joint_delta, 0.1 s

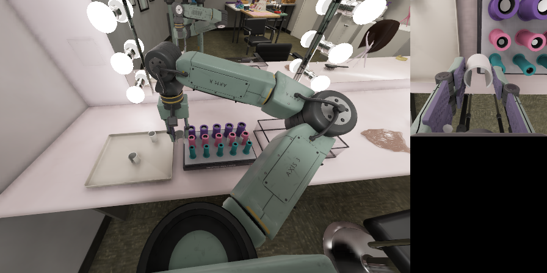R joints 58 105 -66 124 -64 100 -109, 578 52 165, 0 0 -100, 1 -100 0, 36. Torso joints 568. Base. Head -6 49. Camera 234 -8 534, 66 -7 -75, -10 -100 0

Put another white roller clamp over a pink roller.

R572497496486492507414496 T499 B500500500
